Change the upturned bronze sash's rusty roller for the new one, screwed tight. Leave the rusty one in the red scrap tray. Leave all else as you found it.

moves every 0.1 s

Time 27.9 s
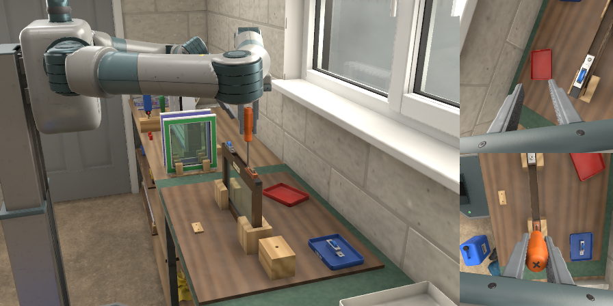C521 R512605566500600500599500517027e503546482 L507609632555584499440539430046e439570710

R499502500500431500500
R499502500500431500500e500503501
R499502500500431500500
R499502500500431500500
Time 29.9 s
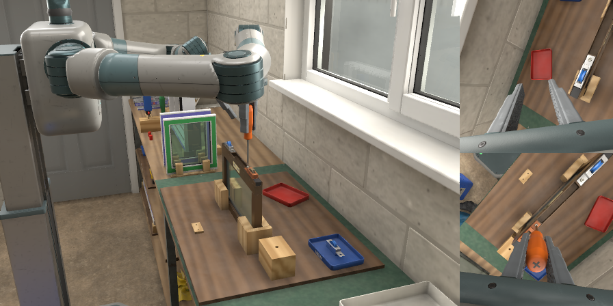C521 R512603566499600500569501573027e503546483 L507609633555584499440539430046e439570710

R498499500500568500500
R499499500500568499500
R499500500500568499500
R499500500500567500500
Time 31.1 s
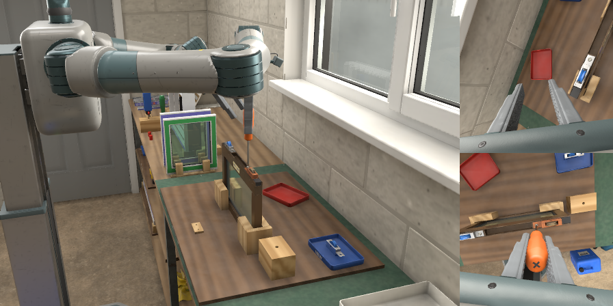C521 R513604566499600500488500401027e503542482 L507609633555584499440539430046e439570710

R499500500500565499500e500495501
R498502500500553500500
R498504500500537500500
R498504501500521500500
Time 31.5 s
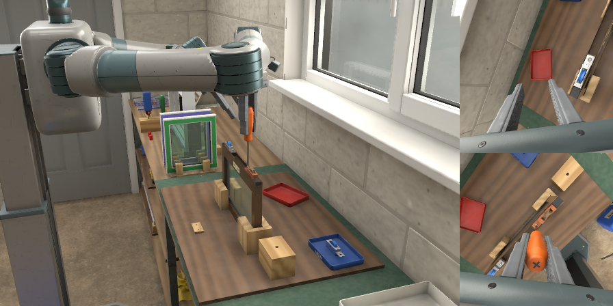C521 R512604566500600500436500423027e503541481 L507609632555583499440539430046e439570710

R499503501
hold
hold
hold
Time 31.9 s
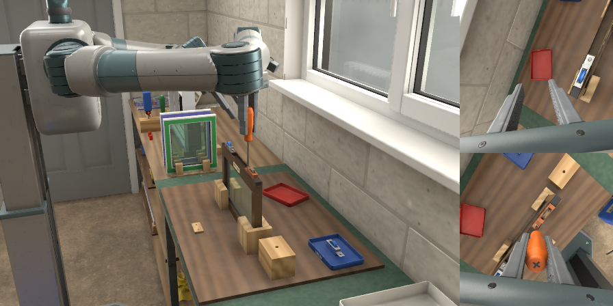C521 R512605566500600500430500429027e503541482 L507609633555584499440539430046e439570710

R499502500500476500500
R499502500500453500500
R499502500501436500500
R499502500501432500500
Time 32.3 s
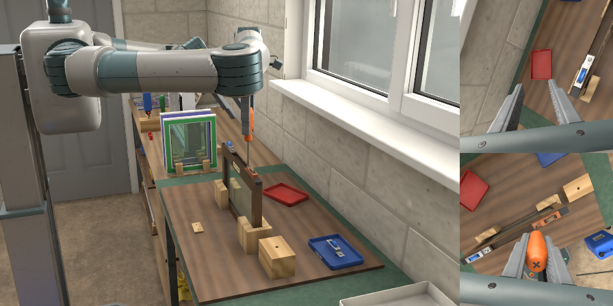C521 R512605566500600500476500403027e503542482 L507609633555584499440539430046e439570710

R499502500501431500500e500504499
R499502500501431500500
R499502500501431500500
R499502500500431500500
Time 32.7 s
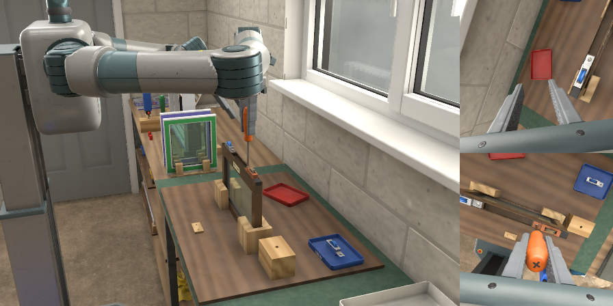C521 R512605566500600500556500417027e503543482 L507609632555583499440539430046e439570710

R499502500500431500500
R499502500500431500500e501503503
R499502500501431501500
R499502500501431501500
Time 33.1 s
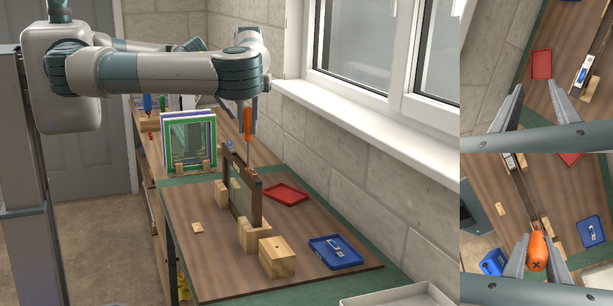C521 R512605566499600499599500486027e503544482 L507609633555583499440539430046e439570710

R499502500501430500500
R499502500501430500500
R499502500500430500500e501505502
R499502500500431500500
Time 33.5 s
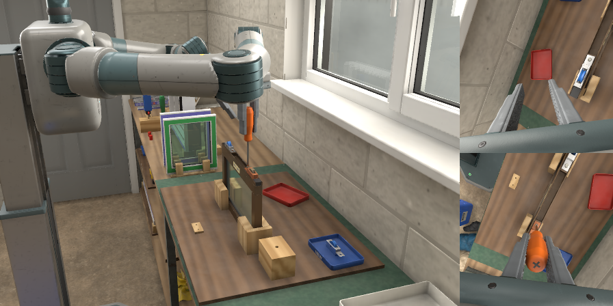C521 R512605566500600499577501564027e503545482 L507609632555583499440539430046e439570710

R499502500500431500500
R499502500500431500500e500502500
R499502500500431500500 Le501500499
R499502500500431500500
